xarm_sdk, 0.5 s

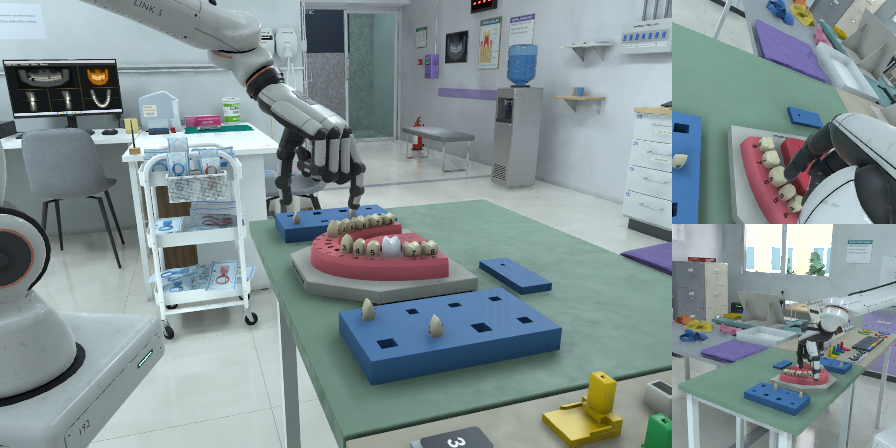R 441 287 101, 0 -1 -100, 98 -21 1, 70, tips 22 3 177, 22 126 178, 9 62 105, -14 57 93, -30 55 84. Base. Camera 571 -543 301, -12 95 -28, 99 12 -2
arm.set_servo_cartesian([441.1, 287.4, 100.9, 179.7, 0.6, 77.9])
arm.set_gripper_position(437)
arm.move_thumb(21.5, 2.6, 176.7)
arm.move_index(21.6, 125.8, 177.9)
arm.move_middle(8.7, 62.0, 105.4)
arm.move_ring(-14.0, 56.8, 93.5)
arm.move_little(-29.9, 55.5, 84.2)
base.move(0.0, 0.0, 0.0)

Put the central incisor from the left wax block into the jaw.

arm.set_servo_cartesian([384.4, 361.5, 57.0, 179.6, 0.3, 112.6])
arm.set_gripper_position(238)
arm.move_thumb(21.5, 23.2, 171.2)
arm.move_index(23.2, 99.8, 156.5)
arm.move_middle(8.3, 61.6, 105.2)
arm.move_ring(-14.2, 56.7, 93.0)
arm.move_little(-30.1, 55.8, 84.0)
